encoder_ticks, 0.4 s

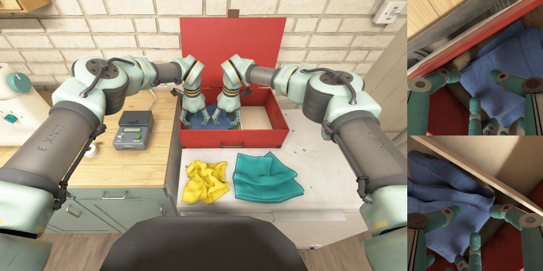R joints 90 12 -104 57 -110 86 20, 652 -92 91, 10 3 -99, -99 1 -10, 48, tips 0 -32 147, 28 16 147, -28 16 147. L joints 94 3 -119 51 -93 77 23, 650 34 91, 10 -4 -99, 99 0 10, 48, tips 0 32 146, 28 -16 147, -28 -16 147. Torso joints 419. Base. Head 0 48. Camera 107 0 602, 66 0 -75, 0 -100 0
3068,2186,862,2691,791,3024,2273,48,0,-32,147,28,16,147,-28,16,147,3122,2077,698,2627,995,2925,2309,48,0,32,146,28,-16,147,-28,-16,147,419,0,0,2048,2048,2595

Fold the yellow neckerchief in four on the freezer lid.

3086,2224,861,2795,775,3027,2338,48,0,-32,147,28,16,147,-28,16,147,3152,2111,697,2738,978,2907,2388,48,0,33,147,28,-16,147,-28,-16,147,419,0,0,2048,2048,2595
